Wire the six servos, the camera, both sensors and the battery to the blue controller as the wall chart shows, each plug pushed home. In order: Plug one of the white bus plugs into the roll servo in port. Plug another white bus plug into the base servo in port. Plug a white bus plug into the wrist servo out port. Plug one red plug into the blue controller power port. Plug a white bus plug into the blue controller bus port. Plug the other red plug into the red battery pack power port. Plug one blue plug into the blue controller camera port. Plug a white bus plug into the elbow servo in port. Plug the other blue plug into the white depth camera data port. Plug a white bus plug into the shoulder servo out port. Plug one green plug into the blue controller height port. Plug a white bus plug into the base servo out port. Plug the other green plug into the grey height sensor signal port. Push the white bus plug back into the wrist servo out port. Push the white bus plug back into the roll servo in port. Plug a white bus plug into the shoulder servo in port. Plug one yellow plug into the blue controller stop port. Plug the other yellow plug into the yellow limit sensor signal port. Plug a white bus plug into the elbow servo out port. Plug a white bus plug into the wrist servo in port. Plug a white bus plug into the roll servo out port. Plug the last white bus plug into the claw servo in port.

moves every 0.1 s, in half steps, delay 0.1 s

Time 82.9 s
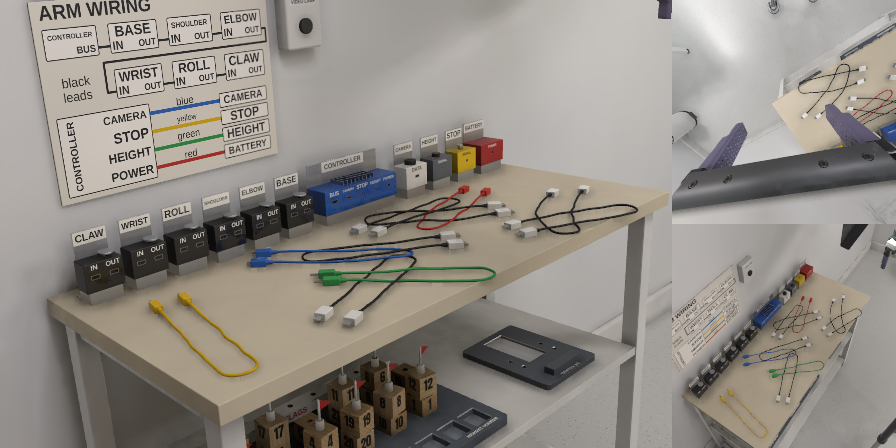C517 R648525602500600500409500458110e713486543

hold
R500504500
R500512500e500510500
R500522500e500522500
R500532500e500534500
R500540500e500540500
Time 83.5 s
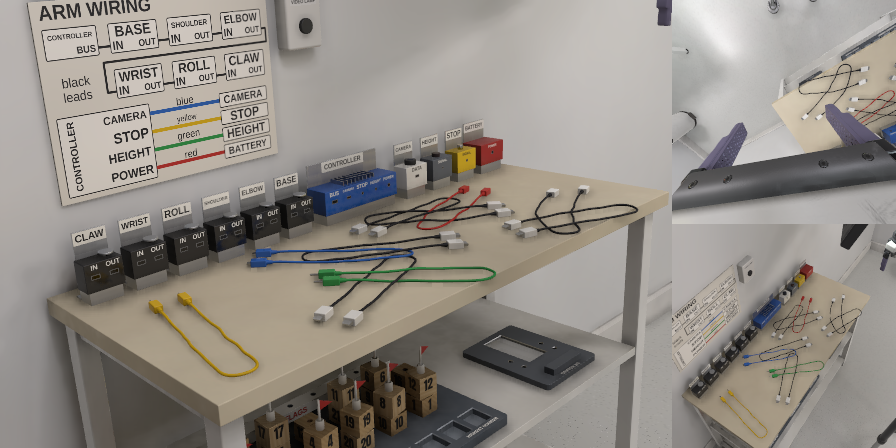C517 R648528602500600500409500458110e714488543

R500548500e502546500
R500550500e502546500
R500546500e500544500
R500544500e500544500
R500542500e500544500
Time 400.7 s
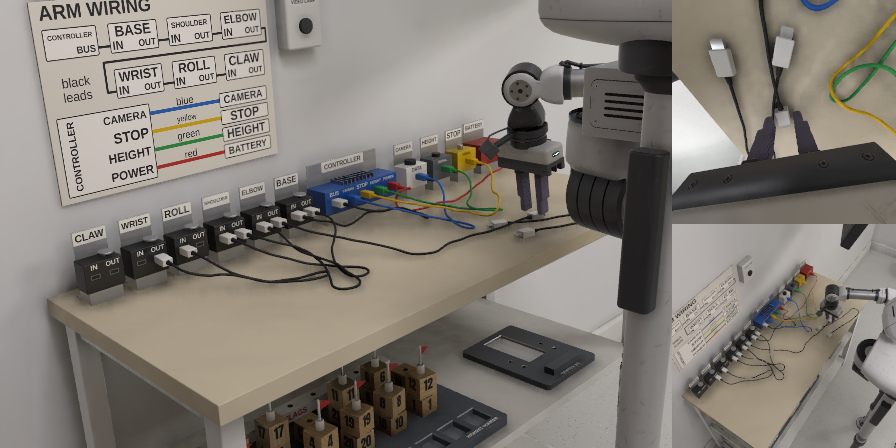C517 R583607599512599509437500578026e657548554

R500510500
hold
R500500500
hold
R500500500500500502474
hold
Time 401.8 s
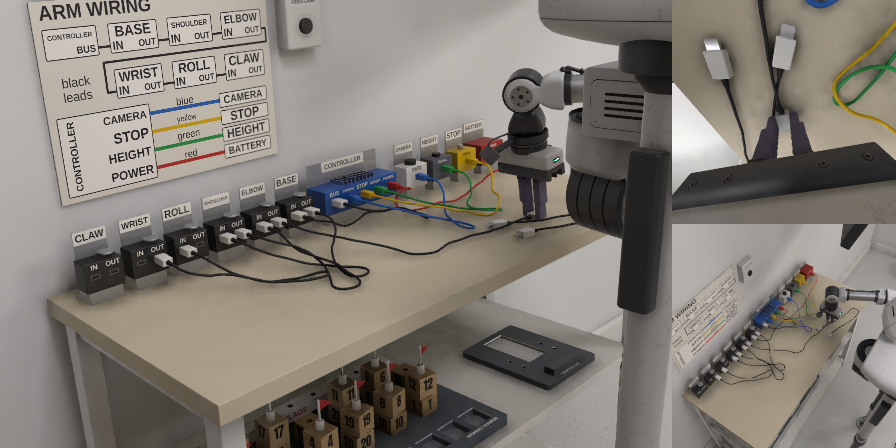C517 R583609599512599509437500578017e657549554

R500480500
R500458500
R493438498501496498500e491466496
R486428493501494498500e485456497
R474436488501494498500
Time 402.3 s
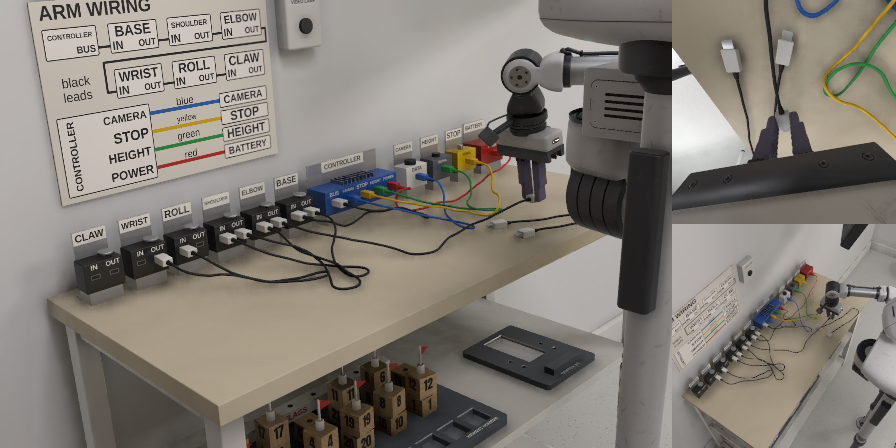C517 R582599599512599510436500577017e656545553

R468452485501494498500
R477476491
hold
R500500500
hold
R496498499
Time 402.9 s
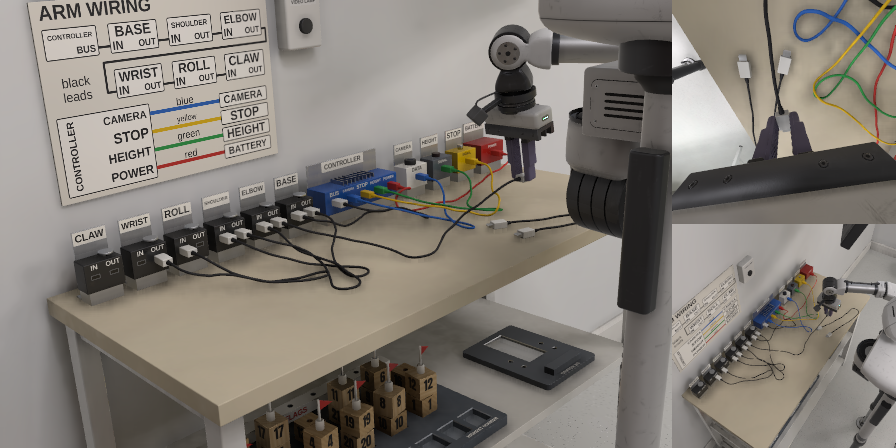C517 R577590596513598511433500575017e653539555

R476490494500498500500
R454482487500496500500
R428482476500490500500
R412484468500484500500e443492553
R405484463500480500500e433506564
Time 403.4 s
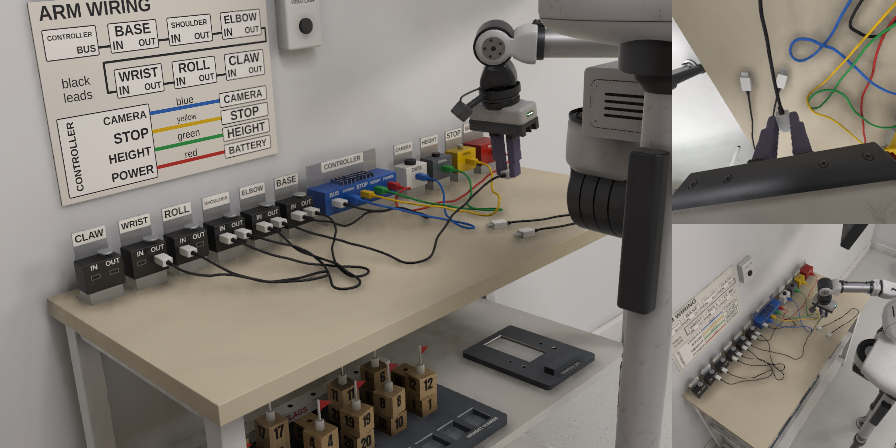C517 R567587593513598512430500572017e646536560

R405486463500478500500
R405488463500476502500
R406488461500472502500
R406492461498470500500
R406496459498470500500e413484531
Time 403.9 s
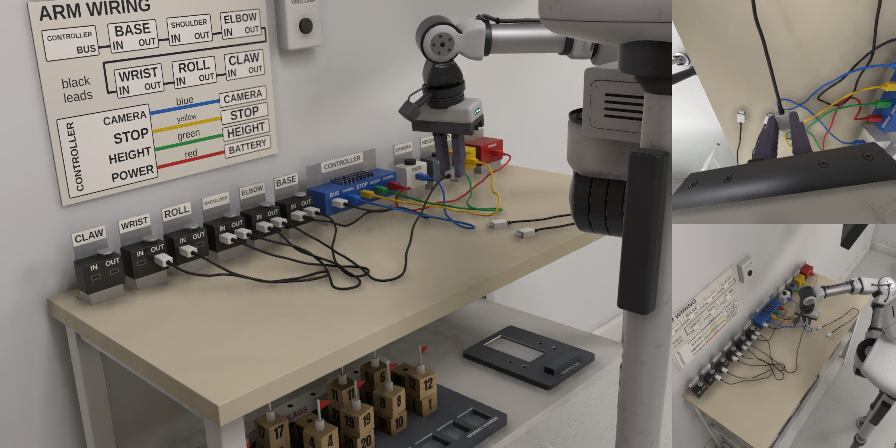C517 R541583583510598515416500555017e626534575

R407500457500468502500
R409504456500468502500
R407506457500466500500
R407506457500466500500e400524528
R409504456500466502500e401532524
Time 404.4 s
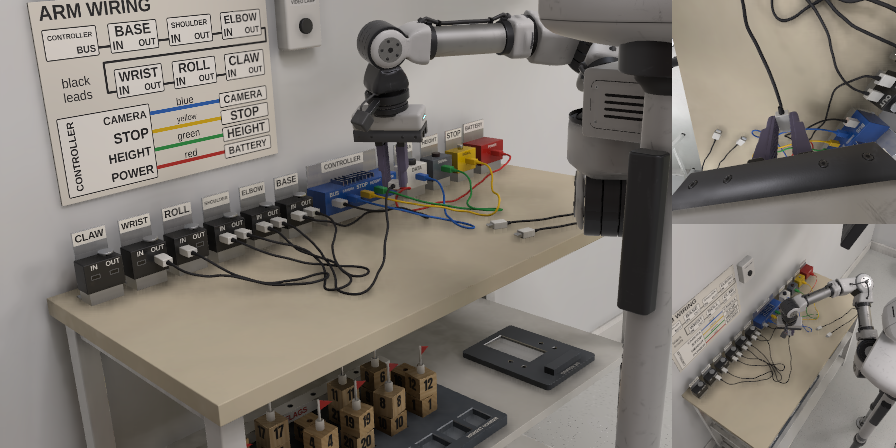C517 R516584571505598517404501527017e600532582

R409506456500464502500e404518511
R407504457500464500500
R409504456500464500500
R409506456499466502500
R409506456499466502500e414508484
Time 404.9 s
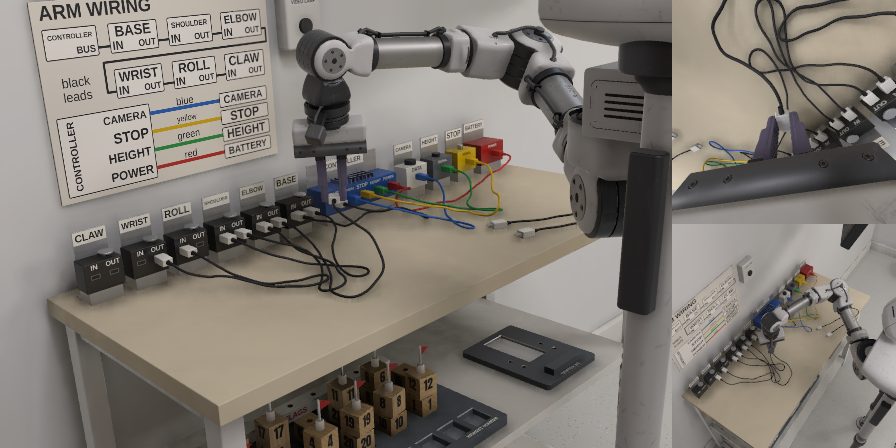C517 R491585558500598518400501494017e573537585

R407504457500466502500e412504476
R409504456500466502500e413506472
R409504456500468502500e416510469
R407504457500468502500e417512464
R407504457500470502500e418512458
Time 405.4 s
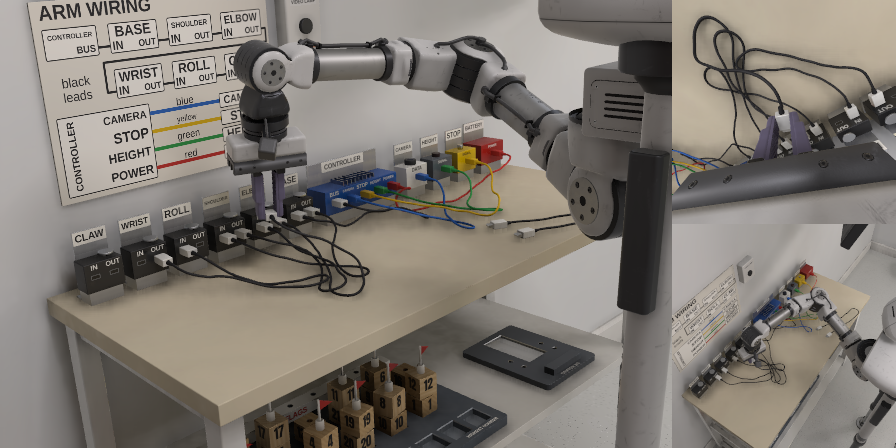C517 R466586546494599516407500463017e549539578

R407506457500472500500e420510451
R407506457500474502500
R408506459500476502500
R411516462500478502500
R418532466500482502500e439522445
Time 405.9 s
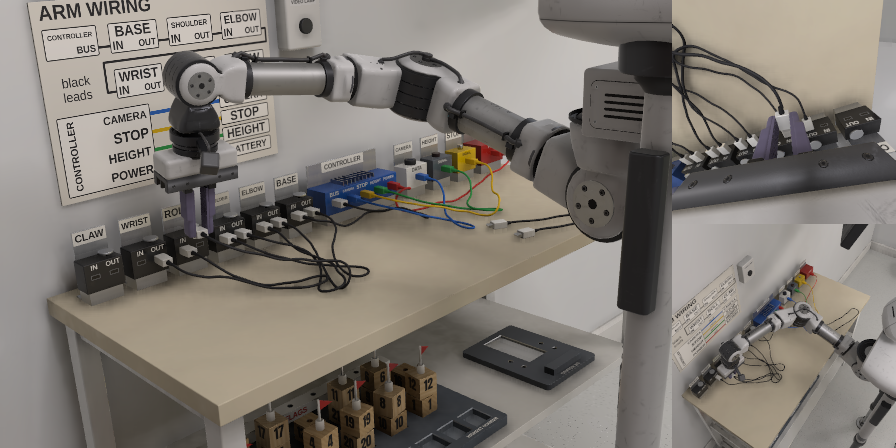C517 R440588533490599514420501440017e527543564

R443550485500488502500e463524468
R468558506500492502500
R480542519
R484518518
R491504513
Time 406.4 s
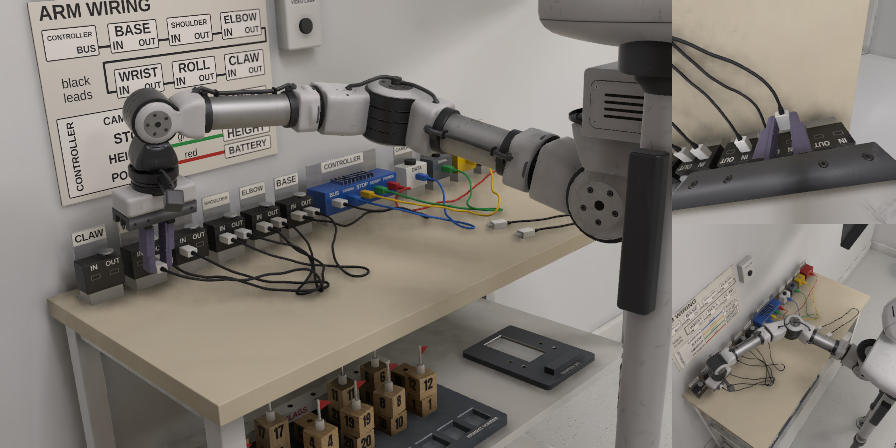C517 R426600530488598513427500431017e517550556

hold
hold
hold
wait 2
R495500505
R488498511498500500500
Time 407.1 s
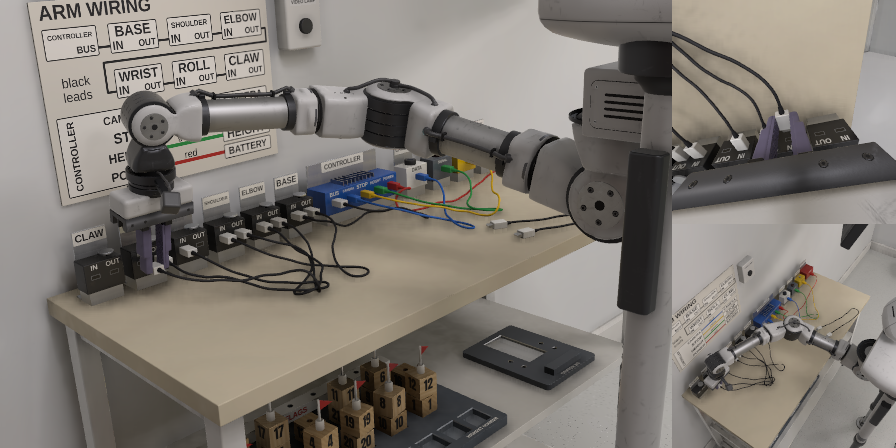C517 R425600532488598513427500431017e517551556

R488500511
R492500508
R494500508
R492500508
R487500513
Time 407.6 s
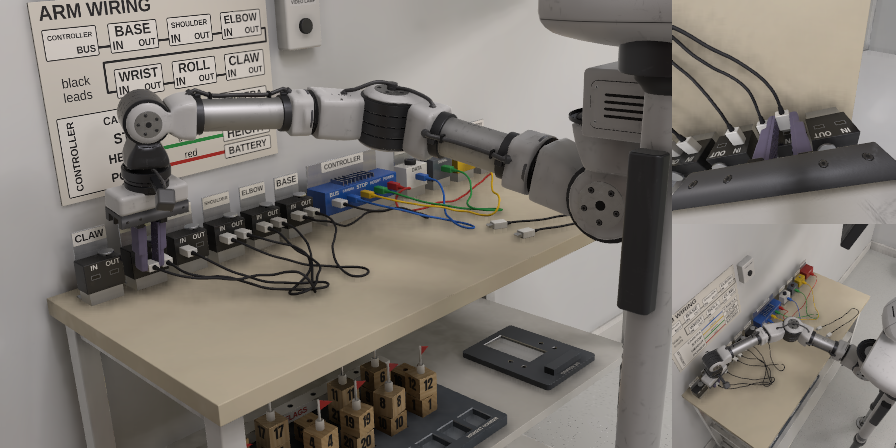C517 R423600534488598512427499431017e516552555

R486500518
R486500518
hold
R495500505
R502500500
